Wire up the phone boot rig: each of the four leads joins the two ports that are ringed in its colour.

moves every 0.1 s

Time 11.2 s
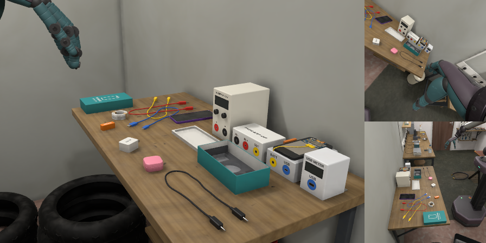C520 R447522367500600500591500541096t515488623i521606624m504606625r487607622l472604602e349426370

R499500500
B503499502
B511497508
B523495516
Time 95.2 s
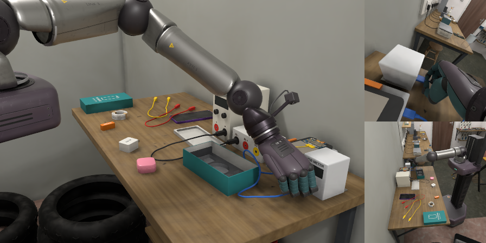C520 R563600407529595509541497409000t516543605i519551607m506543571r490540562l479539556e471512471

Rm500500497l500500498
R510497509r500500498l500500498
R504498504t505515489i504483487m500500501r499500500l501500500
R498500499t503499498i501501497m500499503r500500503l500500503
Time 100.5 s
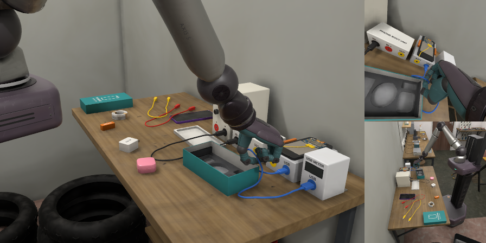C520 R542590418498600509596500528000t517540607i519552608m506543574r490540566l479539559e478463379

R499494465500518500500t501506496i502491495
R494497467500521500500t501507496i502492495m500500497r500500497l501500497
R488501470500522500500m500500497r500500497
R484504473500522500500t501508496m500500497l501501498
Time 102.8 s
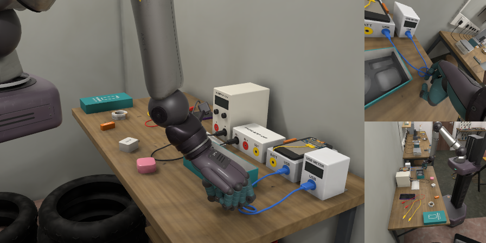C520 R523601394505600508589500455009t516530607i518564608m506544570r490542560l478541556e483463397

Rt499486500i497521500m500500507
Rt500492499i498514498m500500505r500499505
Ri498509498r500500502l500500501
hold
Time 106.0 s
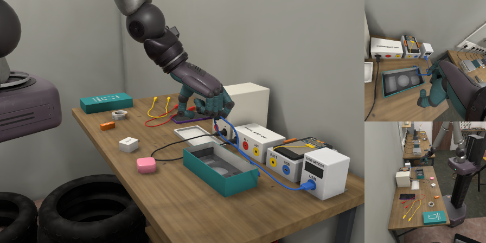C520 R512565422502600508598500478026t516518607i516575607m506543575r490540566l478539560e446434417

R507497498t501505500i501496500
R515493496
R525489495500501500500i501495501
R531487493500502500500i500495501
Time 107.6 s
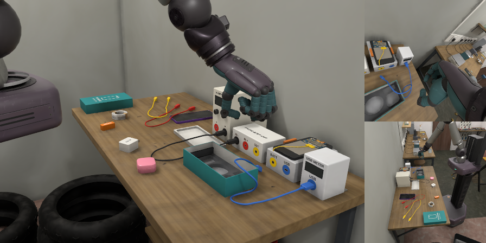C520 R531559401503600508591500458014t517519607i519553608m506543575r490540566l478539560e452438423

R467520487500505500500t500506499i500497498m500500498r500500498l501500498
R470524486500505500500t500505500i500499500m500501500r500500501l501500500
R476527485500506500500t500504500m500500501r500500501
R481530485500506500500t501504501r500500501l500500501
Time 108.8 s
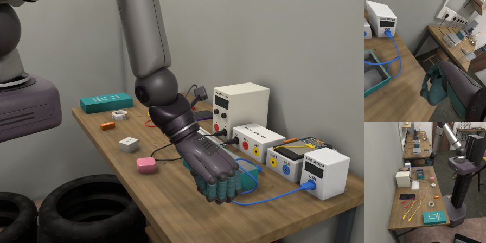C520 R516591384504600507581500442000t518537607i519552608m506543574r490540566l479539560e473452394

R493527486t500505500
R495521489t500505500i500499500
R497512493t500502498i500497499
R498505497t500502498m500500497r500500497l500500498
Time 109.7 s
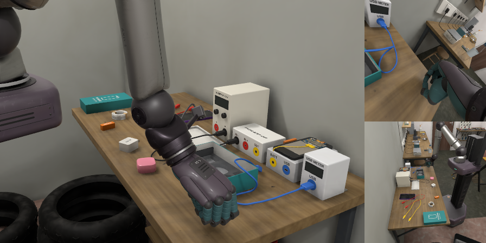C520 R515599380504600507581500441000t517540607i520551608m506543569r490541561l479540556e479460388

R500494501t501501499i500499499r500501500
R501486504t500495501i499506500m500500502r500500502l500500502
R503474508500498500500t500490500i498514500m500499503r500500503l501499503
R505463513500494499500t500488500i498515500m500499504r499500503
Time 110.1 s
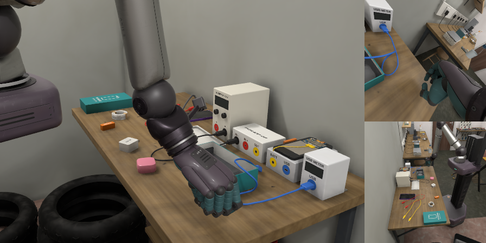C520 R516593382504600507581500442003t517533607i518560608m506543571r490541563l479539557e476456390

R509457518501488499500m500500502r500500502l501499503
R512457525501483499500m500501502r500500502l500500502
R516464532501480499500t500499500i500501500
R520474540501478499500r500499501
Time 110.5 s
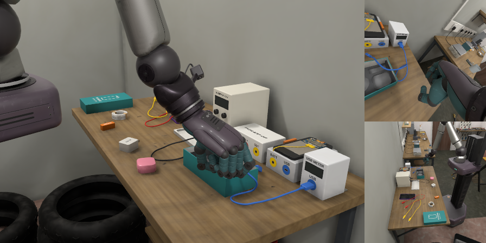C520 R520579391504600508591500459013t518527607i517567608m506543574r490541566l479539560e465445394

R523485545501477499500
R524494547502477500500
R524500546502479500500
R522502543502481500500
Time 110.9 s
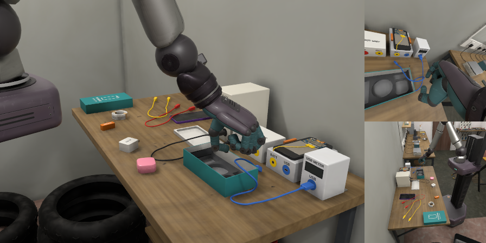C520 R528577408501599511599500485013t517527607i517567608m506544574r490540566l479539560e465445395

R519502538501485499500
R515501530501491499500
R510500521
hold
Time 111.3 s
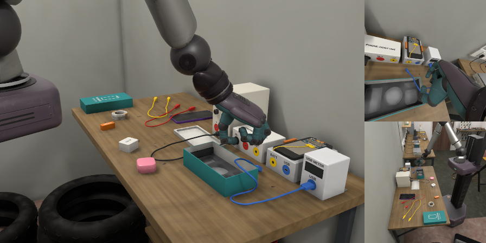C520 R533578418501599512600500496013t517527607i517567608m506544574r490540566l479539560e469447398

R501499503500499500500
hold
hold
hold
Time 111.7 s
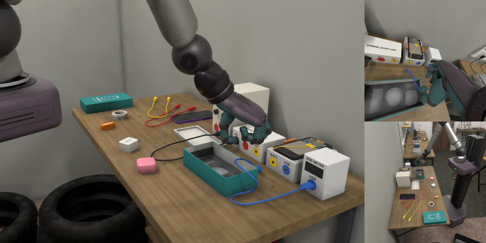C520 R533578419500599512600500497013t517527607i517567608m506544574r490540566l479539560e469448398

R499504502499510500500t500502499i500498499e504501522
R499508504498520500500t500505498i500496498m500500499r500500498l500500498e506503550
R499510506497527501500t500502499i500499499m500500501r500501500l500500499e504505575
R500509505497529501500t500504499i500497499m500500499r500501498l500500499e498510588
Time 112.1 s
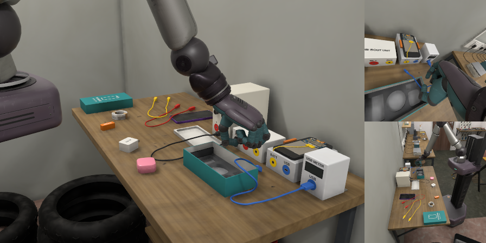C520 R533581420501600509597501474009t517530605i518565606m506543574r490540565l478539559e470448411

R501506503497525500500t500499501i500500501m500500501r500500501l500500501e494512581
R501503502497519500500t500500501i500499500e492513566
R500502501498514500500t500498501i500501501
R499503501499512500500
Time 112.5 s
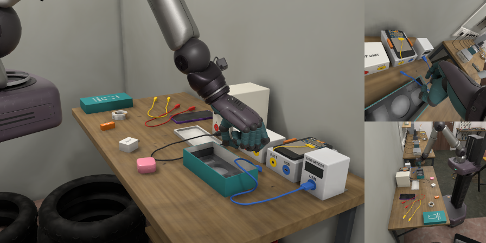C520 R534582421503600506588500453009t517530606i518564607m507543574r490540566l478539559e467452435

R501502501499511500500e490517547
R501502501498511500500e491516539
R502503502498515500500
R500507502498523501500
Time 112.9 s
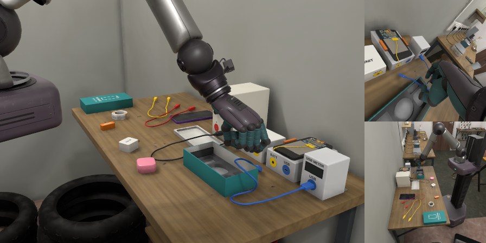C520 R535583422505600504580499440010t517530606i518565607m507543574r490540566l478539560e464457447

R498513501499526503500
R497518502499522503500
R498520502499514502500
R499518502500507501500
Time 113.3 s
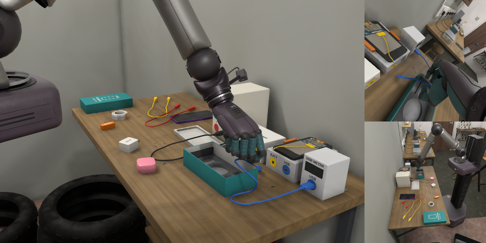C520 R534590422502600501563500422010t517530606i518565607m507543574r490540566l478539560e471460442

R499513500
hold
hold
hold
Rt500505500i500496500
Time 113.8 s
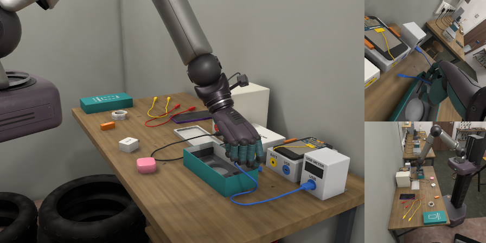C520 R534592422502600502562500421009t517530606i518565607m507543574r490540566l478539560e473462443

hold
R499500500i500495500
Ri500495500
Rt500501500
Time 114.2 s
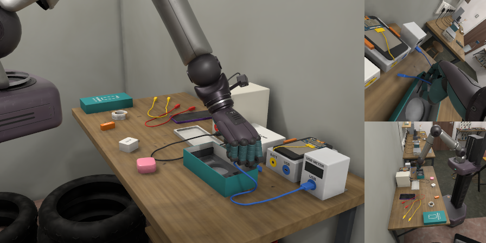C520 R534592422502600502562500421002t517535606i518559608m507543574r490540566l478539560e473462443

Rt500501500i501495500
Rt500502500i501495500
Rt500503500i501495500
Rt500503500i500495500
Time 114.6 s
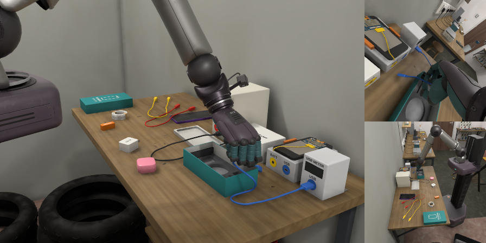C520 R534592422502600502562500421000t517537607i519553608m507543574r490540566l478539560e473462443

Rt500503500i500495499
Rt500504500
Rt500505499i501495498
Rt500502498i500498498
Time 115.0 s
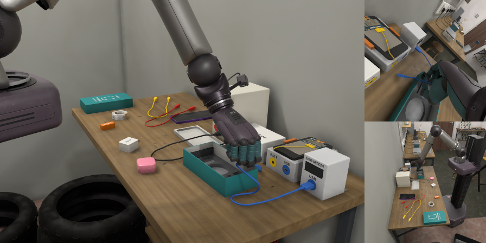C520 R534592422502600502562500421000t517538608i519552609m507543574r490540566l478539560e473462443

Rt501505496i501494496m500500498r500500498l501500499
Rt501508495i502491495m500500497r500500497l501500497
Rt501509495i502491495m500500497
R500498499m500500497r500500497l501500497
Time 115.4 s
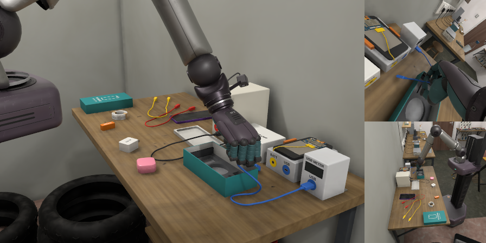C520 R534592422502600502562500421000t518538606i519551608m507544571r490540563l479539557e473462443

R499492499m500500497r500500497l501500498
R499483498m500500497l501500498
R497472496500501499500m500500497r500500497l500500498
R494465492500502499500m500500497l500500498e483474486
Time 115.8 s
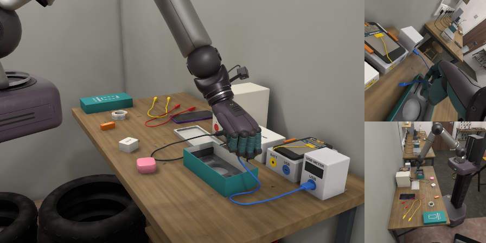C520 R534586421502600502562500421000t518538606i519551608m507544568r491540560l479539554e471458440

R488465486501503499500m500500497r500501497l500500498e479472486
R481471479501504499500m500500497l500501498
R475481473501504499500m500500497
R471490470501503499500m500501498r499501499
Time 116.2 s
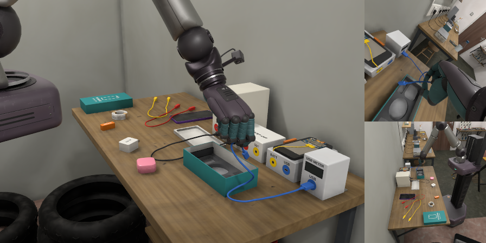C520 R528576414504600503558500419000t518538606i519551608m507544564r491541558l479540552e463449436

R469496469501503499500r499501499l500501499
R468498468501503499500m500501499
R467500468501504499500r500501499l500501499
R468503470501504499500e493503519
